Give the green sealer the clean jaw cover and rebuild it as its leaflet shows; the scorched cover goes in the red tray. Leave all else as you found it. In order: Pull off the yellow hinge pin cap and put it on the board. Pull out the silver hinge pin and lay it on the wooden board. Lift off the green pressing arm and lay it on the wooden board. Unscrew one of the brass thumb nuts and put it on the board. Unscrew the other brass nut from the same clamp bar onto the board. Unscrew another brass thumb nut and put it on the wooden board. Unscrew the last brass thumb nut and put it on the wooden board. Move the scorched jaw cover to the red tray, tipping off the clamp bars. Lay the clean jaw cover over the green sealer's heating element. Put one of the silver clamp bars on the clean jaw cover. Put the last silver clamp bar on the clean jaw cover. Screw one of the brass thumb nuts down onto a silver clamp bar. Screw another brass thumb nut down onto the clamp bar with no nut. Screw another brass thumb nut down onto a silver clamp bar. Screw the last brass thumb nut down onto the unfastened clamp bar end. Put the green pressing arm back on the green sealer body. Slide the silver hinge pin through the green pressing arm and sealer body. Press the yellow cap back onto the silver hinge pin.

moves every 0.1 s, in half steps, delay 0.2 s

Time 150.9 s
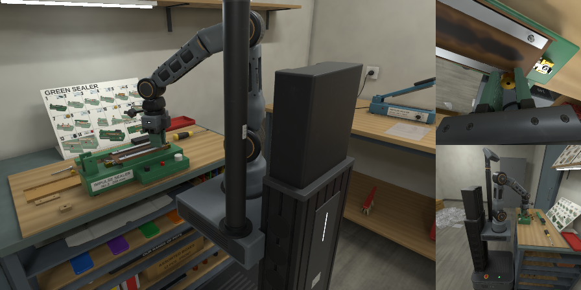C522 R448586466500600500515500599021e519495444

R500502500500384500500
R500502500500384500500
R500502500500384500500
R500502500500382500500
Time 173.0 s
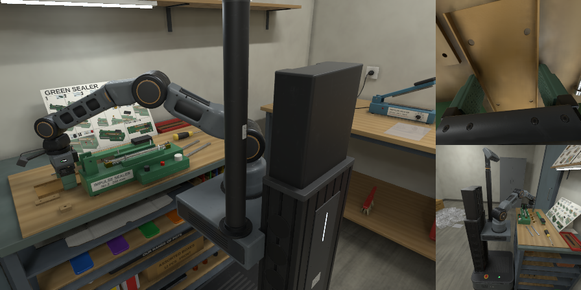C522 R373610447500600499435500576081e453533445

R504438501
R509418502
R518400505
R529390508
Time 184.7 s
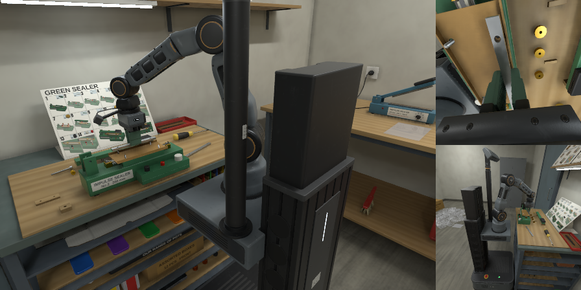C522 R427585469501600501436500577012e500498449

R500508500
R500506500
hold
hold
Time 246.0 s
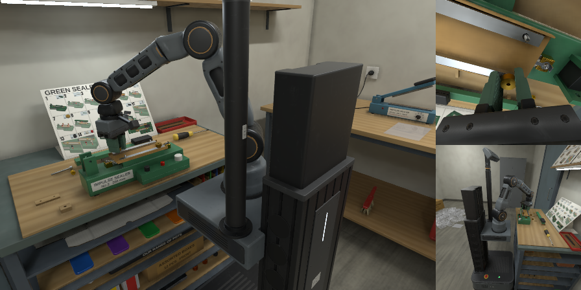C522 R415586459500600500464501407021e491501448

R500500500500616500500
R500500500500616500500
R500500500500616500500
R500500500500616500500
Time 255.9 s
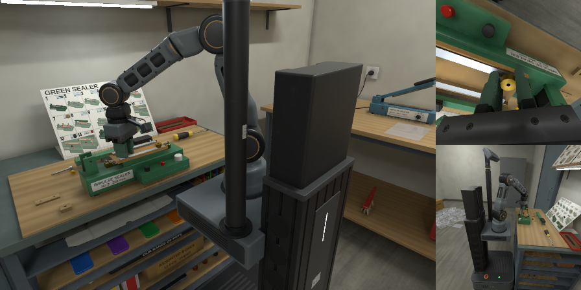C522 R425586447500600500474500403022e500497444

hold
R500502500500550500500
R500502500499600498500
R500502500499616498500
R500502500500616500500
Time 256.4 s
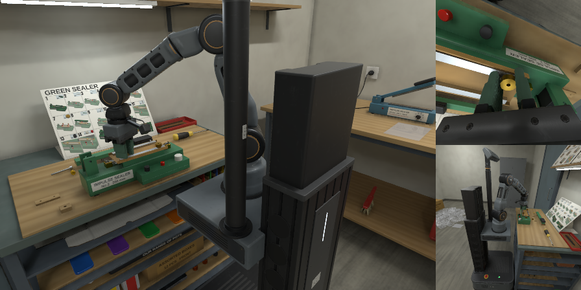C522 R425586447500600500459500409022e500497444

R500502500500618500500
R502502499499618498500
R502502501499616498500
R502502501499616498500
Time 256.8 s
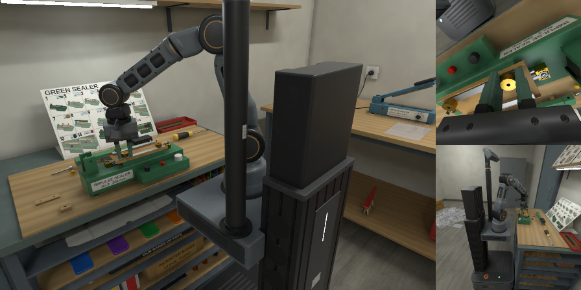C522 R425586447499600500403499474022e500497444

R502502501499618498500
R502502501498618499500
R502502499498616499500
R502502499499616498500
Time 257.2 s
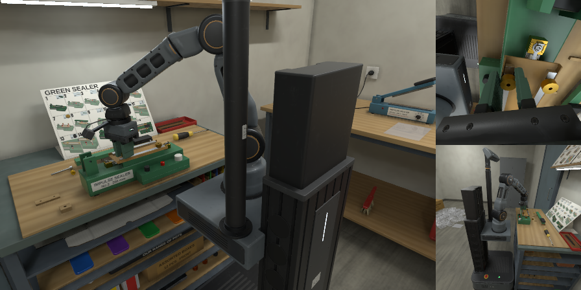C522 R425586447500600501420499560022e500498444

R502502499499618498500
R502502499498618499500
R502502499498616499500
R502500499498616499500
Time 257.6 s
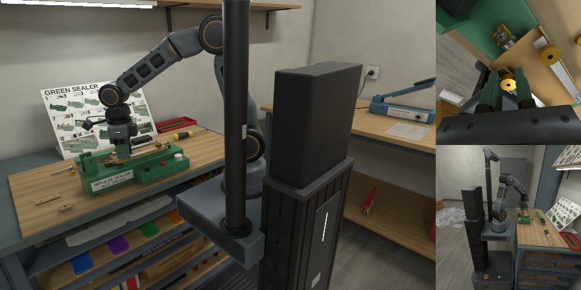C522 R425586447500600501497499600022e500498444

R502500499499618498500
R502500499499618498500
R502500499500616500500
R502500499500616500500
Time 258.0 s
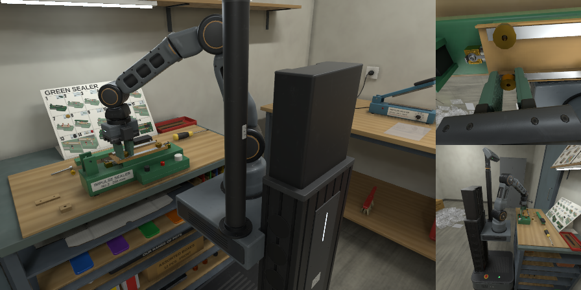C522 R425586447500600500576500565022e500498444

R502500499498616501500
R502500499498616501500
R502500499499616498500
R502500499499616498500
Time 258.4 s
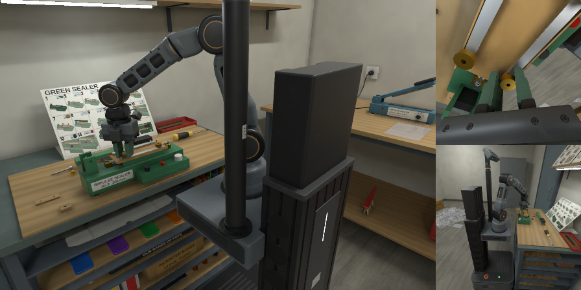C522 R425586447500600500598500481022e500498444

R502500499500618500500
R502500499500610500514
R502500499498566501509
R502500499498522501500
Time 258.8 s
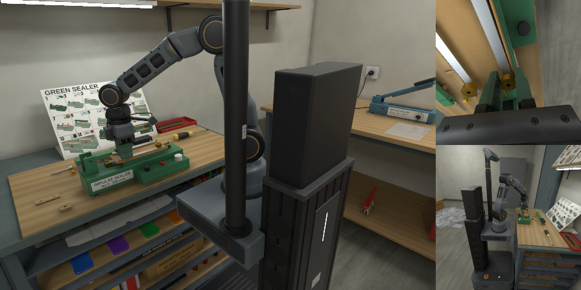C522 R425586447500600500546500411022e500498444

R500500500
R498500501500490500500
R500500500500450500500
R500500500500406500500
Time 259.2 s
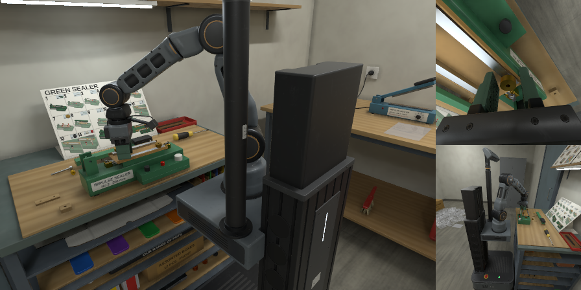C522 R425586447500600500517500402031e500497444

R500500500502386499500
R500500500500384500500
R500500500500384500500
R501500502501384502500
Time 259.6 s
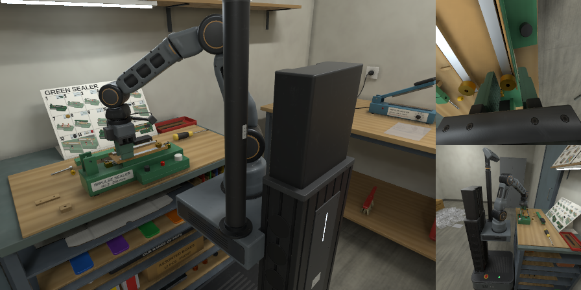C522 R425586447500600500570500429031e500498444

R500500500501384502500
R500500500500384500500
R500500500500382500500
R500500500500382500500
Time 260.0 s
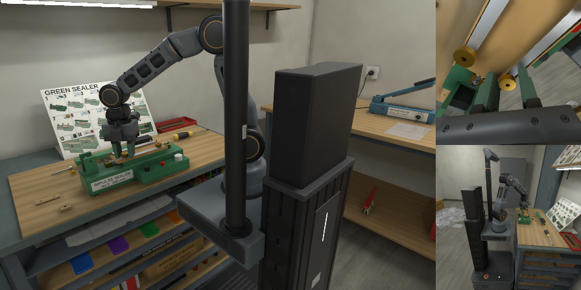C522 R425586447500600500600500499031e500498444

R500500500500384500500
R500500500500384500500
R500500500500384500500
R500498500501384502500
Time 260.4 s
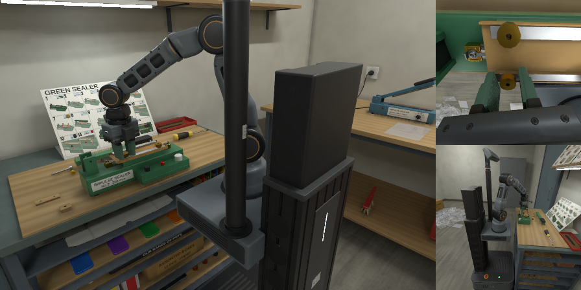C522 R425587447500600500553500585031e500498444

R500500500501384502500
R500500500500384500500
R500500500500384500500
R500500500501384502500
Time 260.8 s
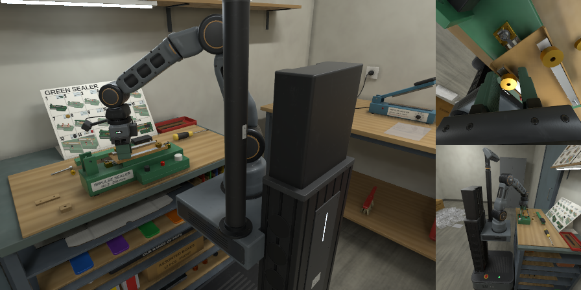C522 R425586447500600500467500595031e500498444

R501500502501384502500
R501500502502392499483
R500500500502432499500
hold
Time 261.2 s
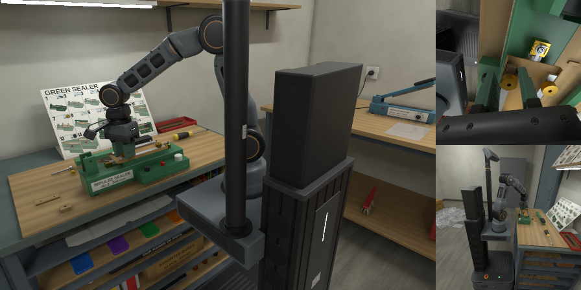C522 R425586447500600500406500534031e500498444

hold
hold
hold
hold
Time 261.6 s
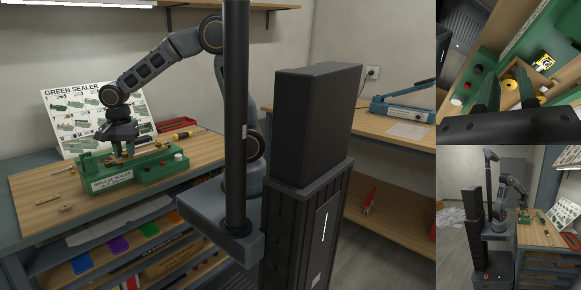C522 R425586447500600501400500504024e500498444

hold
R502500499500508500500
R502500499500550500490
R502500499498594501500
R502500499498612501500
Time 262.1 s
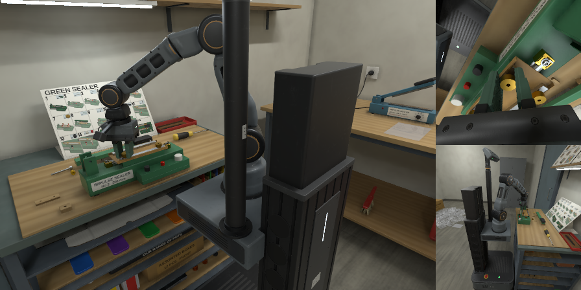C522 R425586447500600501400500507022e500498444

R502500499499618498500
R502500499499618498500
R502500499499618498500
R502500499499618498500
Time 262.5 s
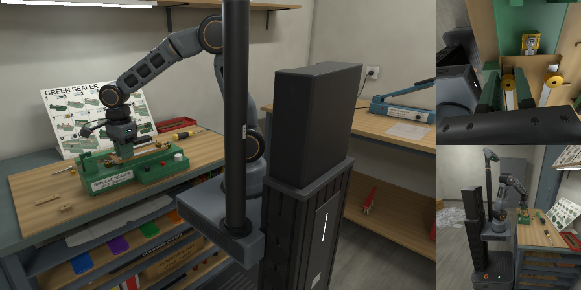C522 R425587447500600500435500576022e500498444

R502500499498618501500
R502500499498616501500
R502500499498616499500
R502498499498618499500
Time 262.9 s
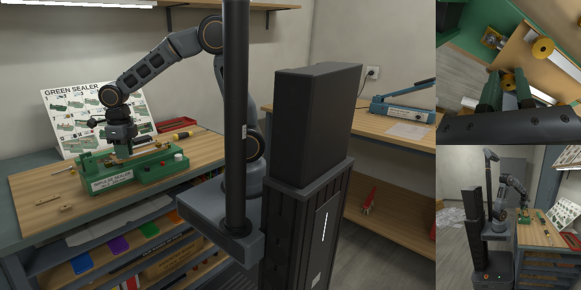C522 R425587447500600501519499598022e500498444

R502498499499618498500
R502498499500618500500
R502498499500618500500
R502498499498618501500
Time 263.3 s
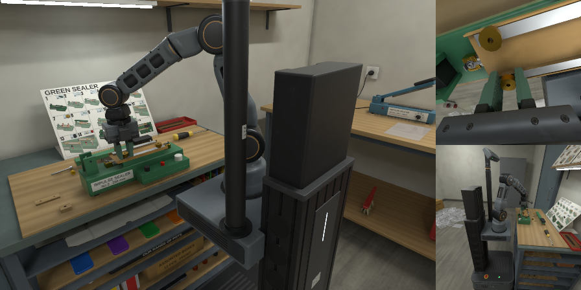C522 R425587447500600500588500547022e500498444

R502498499498618501500
R502498499500618500500
R502498499499616498500
R502498499499616498500
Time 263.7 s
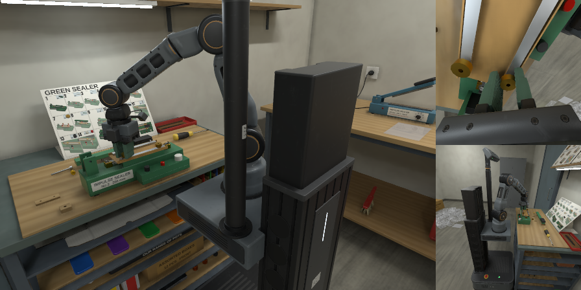C522 R425587447500600500591500460022e500498444

R502498499500610500514
R502498499500568500510
R502498499500524500500
hold
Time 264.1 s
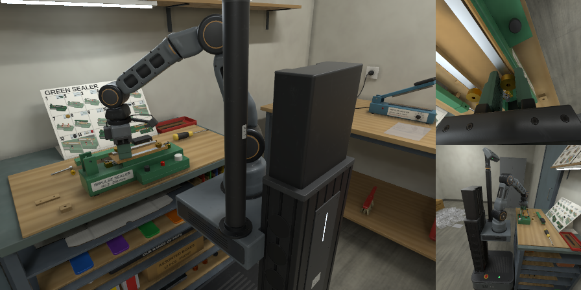C522 R425587447500600500528500404022e500498444

hold
hold
hold
hold
R500500500500450500500
